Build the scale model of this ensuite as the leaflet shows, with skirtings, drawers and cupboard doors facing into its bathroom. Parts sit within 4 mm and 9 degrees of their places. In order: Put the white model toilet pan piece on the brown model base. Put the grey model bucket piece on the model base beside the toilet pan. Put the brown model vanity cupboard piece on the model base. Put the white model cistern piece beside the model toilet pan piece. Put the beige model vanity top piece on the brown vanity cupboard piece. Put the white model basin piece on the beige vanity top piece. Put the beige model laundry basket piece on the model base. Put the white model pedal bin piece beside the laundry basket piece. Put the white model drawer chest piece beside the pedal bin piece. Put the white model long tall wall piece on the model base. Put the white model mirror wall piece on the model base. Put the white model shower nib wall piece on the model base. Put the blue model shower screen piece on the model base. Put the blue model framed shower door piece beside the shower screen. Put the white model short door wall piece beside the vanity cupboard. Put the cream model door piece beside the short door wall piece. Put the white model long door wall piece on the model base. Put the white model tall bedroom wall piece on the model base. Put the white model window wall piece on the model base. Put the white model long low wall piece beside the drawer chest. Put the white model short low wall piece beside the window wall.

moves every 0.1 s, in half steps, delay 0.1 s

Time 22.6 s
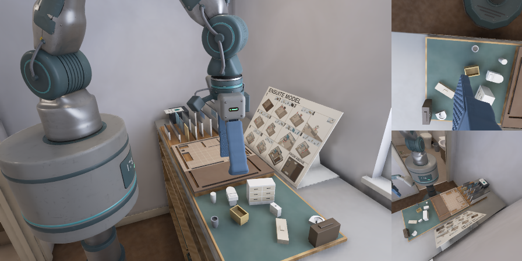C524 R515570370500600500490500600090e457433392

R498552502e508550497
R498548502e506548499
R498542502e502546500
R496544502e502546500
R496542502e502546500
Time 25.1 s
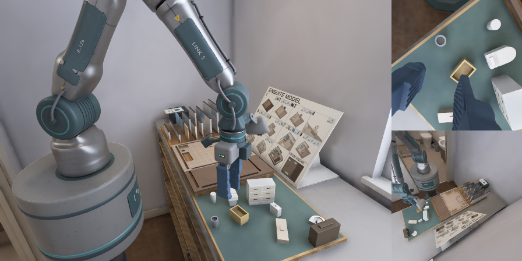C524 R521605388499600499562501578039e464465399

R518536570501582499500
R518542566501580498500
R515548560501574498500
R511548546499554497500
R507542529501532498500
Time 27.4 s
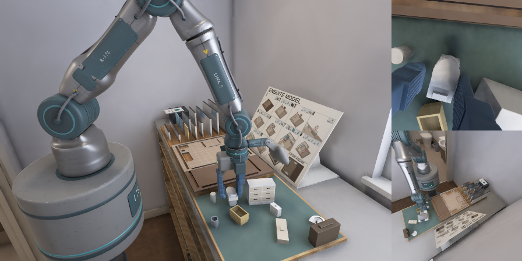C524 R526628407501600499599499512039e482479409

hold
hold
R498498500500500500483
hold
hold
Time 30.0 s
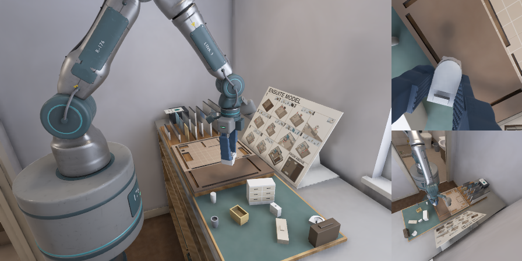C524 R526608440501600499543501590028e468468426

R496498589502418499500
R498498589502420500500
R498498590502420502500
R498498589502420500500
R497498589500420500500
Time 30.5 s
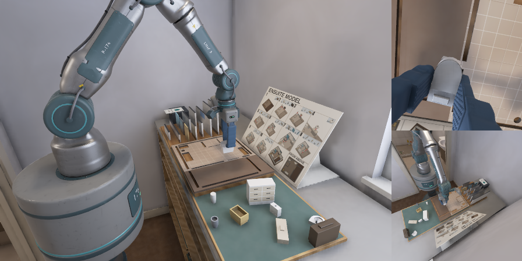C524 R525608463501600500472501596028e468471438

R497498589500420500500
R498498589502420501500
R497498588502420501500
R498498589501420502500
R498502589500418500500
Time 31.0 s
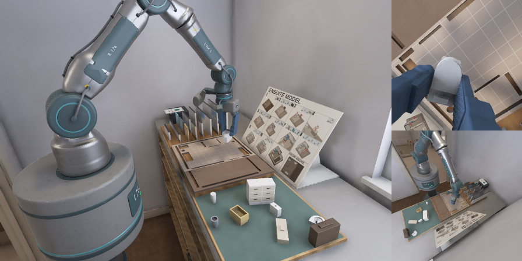C524 R525608487501600500416501554028e468477450

R498510589502418499500
R497516586502420499500
R498528577502430500500
R497540564500442500500
R499544540502464500500
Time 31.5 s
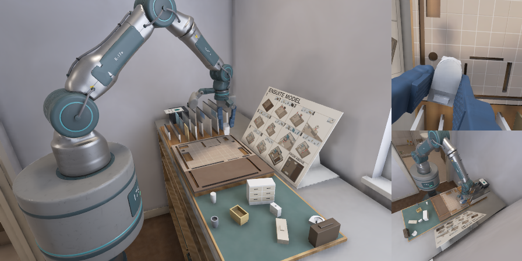C524 R525612509500600500401500487028e469486462

R498538518502484499500
R498520501502496499500
hold
R499496497
hold
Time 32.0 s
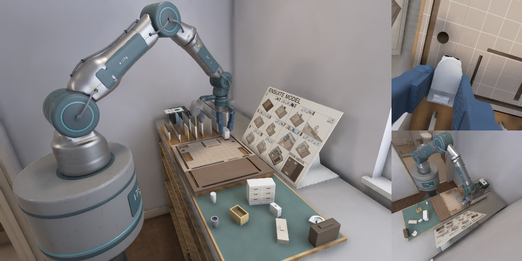C524 R525620515500600501405501470028e471492467

hold
hold
hold
R499496496
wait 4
R496500499
R496502501498498499500
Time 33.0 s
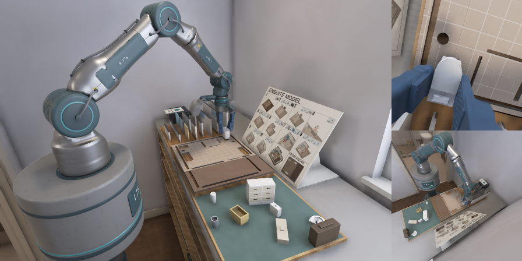C524 R525620515500600500405500470028e471492467

R496504501
R497502501
R498504499
R499504497
R499504497
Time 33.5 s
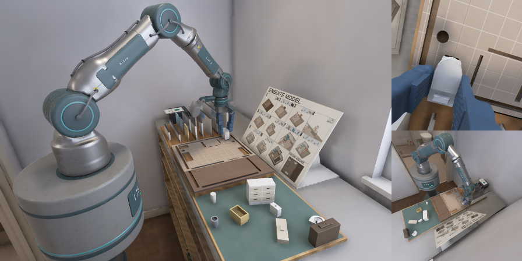C524 R525621515500600499405500469028e471494468

R499504497
R499504497
R498506499
R498506499
R498504499
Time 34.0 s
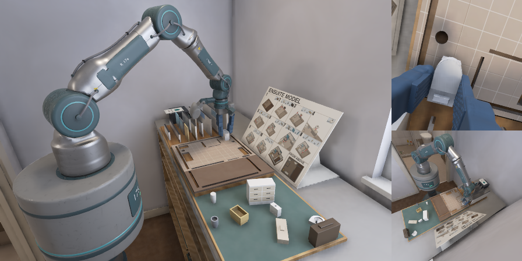C524 R525623515500600499405500469028e472495468

hold
hold
R499500497500500500511
hold
hold
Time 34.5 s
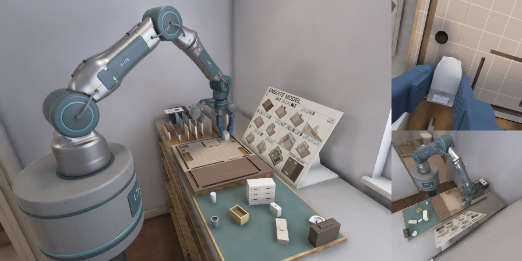C524 R525624515501600499405500469035e472495469

hold
hold
hold
R496482499
R495468496
R494452492
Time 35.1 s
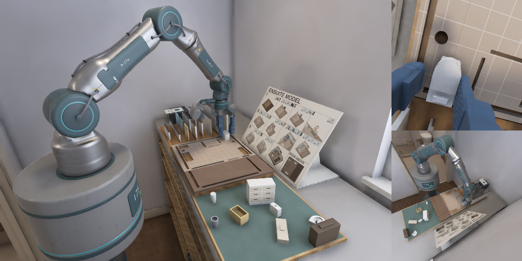C524 R525624515500600499405500469040e472495469

R494448481
R491452451
R485460415
R480474386
R479484371502500501500
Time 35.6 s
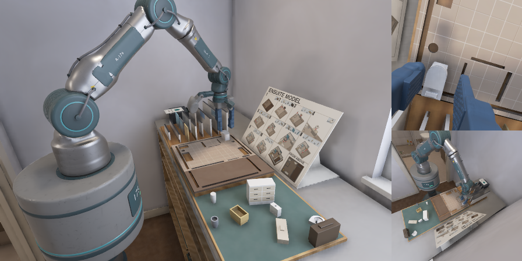C524 R523613506501600499405501469040e468484461

R477494364
R477498364
R475500363
R475500363
R475500363
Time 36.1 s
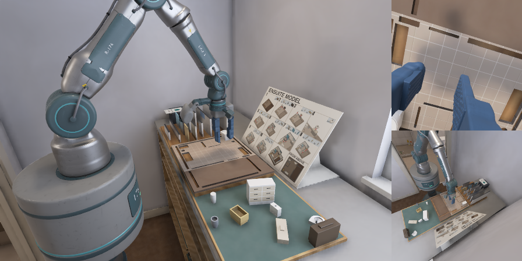C524 R517612473501600501405501469040e466472443

R477500364
R478500362
R478500362
R477500364
R477500364498500499500
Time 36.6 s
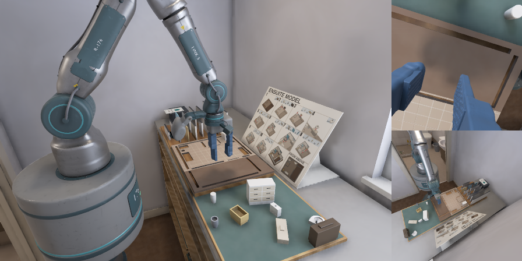C524 R512612438501600501405501469040e465466425

R477502364
R478502364
R478506364
R479514367497500501500
R481530380
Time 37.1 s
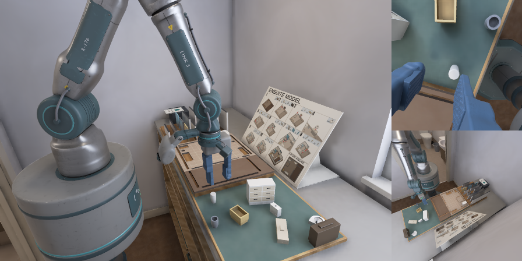C524 R506613403501600501405501469040e463464406

R485542400
R490546435498500499500
R494542468
R497526491
hold
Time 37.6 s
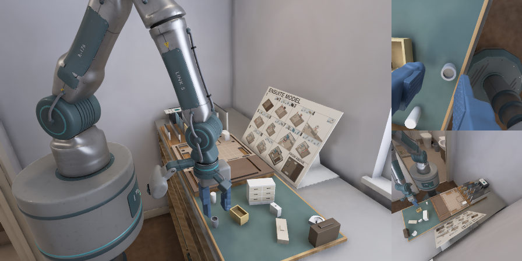C524 R503623382501600502405501468040e469470391

hold
hold
hold
hold
R499498502
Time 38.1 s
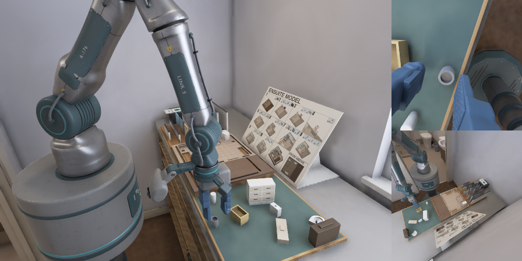C524 R503624382501600501405501468040e470471391

R499498504
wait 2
R499498502
hold
R499504502
R498514499497502501500
R500522500
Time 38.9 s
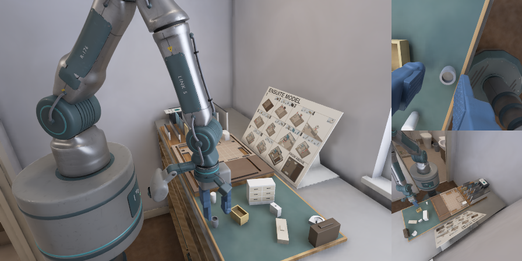C524 R503625382501600501405501468040e471471391

R502526501
R501524503
R499518502
R499510502
hold
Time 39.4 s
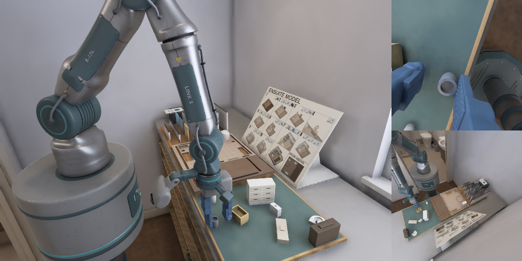C524 R504632382500600500405500469040e476477390

hold
R497498501500500500474
hold
hold
hold
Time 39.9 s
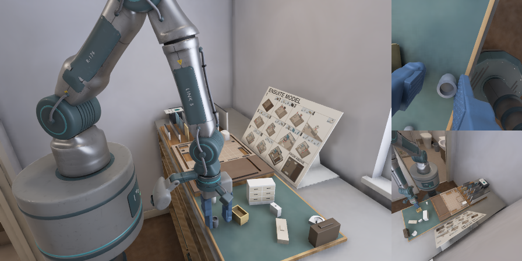C524 R504632382500600500405500469032e477477390

hold
hold
R499498502500500500492
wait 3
R497486501
R497472501
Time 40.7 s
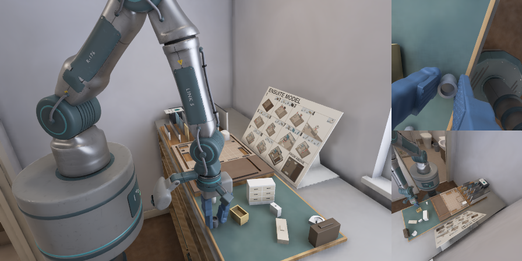C524 R504632382500600500405500469021e477477390

R500456506
R500444515500498500500
R505430535500496500500
R511426556500492500500
R520438585500490500500
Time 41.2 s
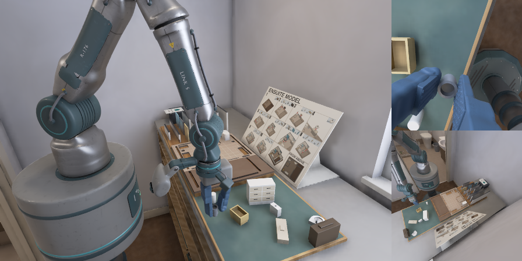C524 R504621385500600500405500468021e469469395

R526454607500486500500
R530474624502484501500
R531488631502484501500
R531498634503484499500
R532500634503484499500
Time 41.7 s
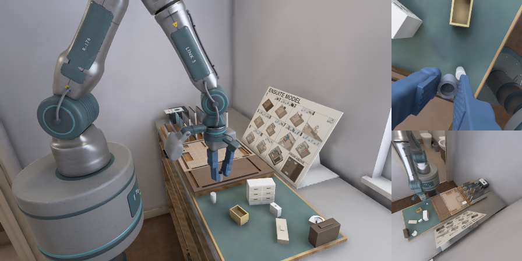C524 R511611412500600499409499457021e464464412

R531500634503484499500
R533500633503484499500
R532500634504482500500
R532500635504482500500
R532500633503484499500
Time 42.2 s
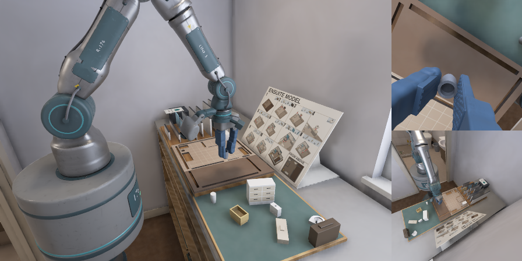C524 R520611446500600499417499445021e467469430

R533500633503484500500
R534500632503484500500
R534504631503482500500
R532512631503482500500
R531522624503484500500
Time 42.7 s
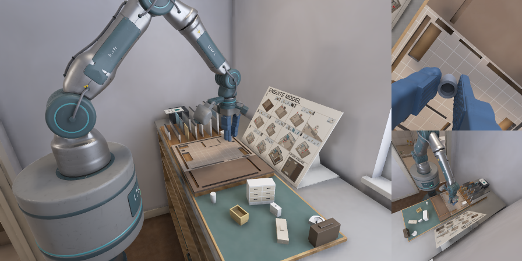C524 R528611480499600499426499433021e471478447

R527538605503488497500
R521550578503490497500
R512552544
R505544517
R501526501
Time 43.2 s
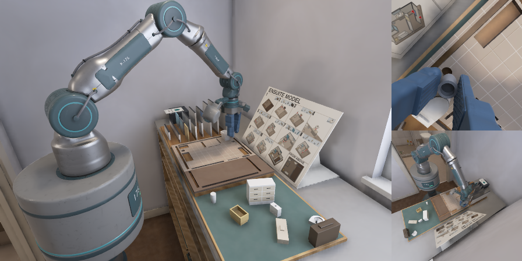C524 R534620504500600499433499426021e476494461

hold
hold
hold
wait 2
R497498497
R497496494
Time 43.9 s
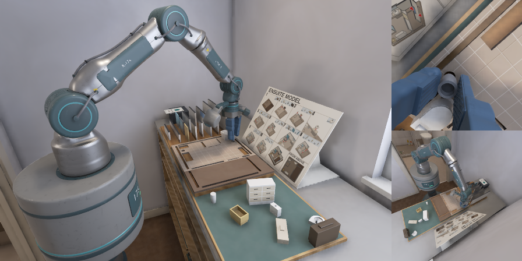C524 R535624504500600500433500426021e477496462

hold
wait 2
R499498499
R500500500
R499502501500500503500
R499504501
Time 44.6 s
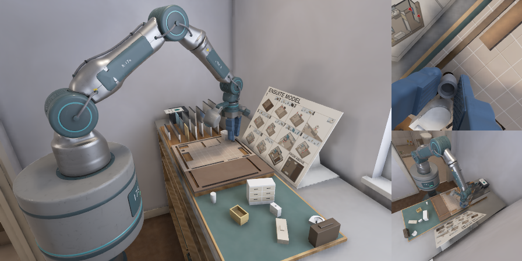C524 R535624504500600500433500426021e478496462

R499506499
R500506497
R497506497
R499506499
R499506499
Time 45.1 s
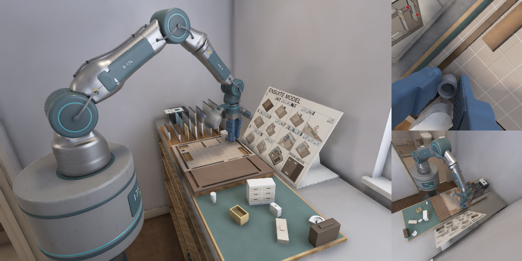C524 R535626504499600500433499426021e479498463

hold
hold
R497500497500500500511
hold
hold
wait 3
